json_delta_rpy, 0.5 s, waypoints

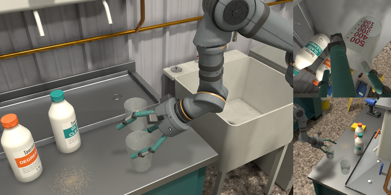R 588 -340 129, 57 -50 -66, -50 42 -76, 99. Camera 832 251 730, -37 -73 -57, -89 46 -1

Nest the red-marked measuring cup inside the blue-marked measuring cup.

{"arm": {"position": {"x": -16.2, "y": -42.2, "z": 100.0}, "grip": 0.77}}
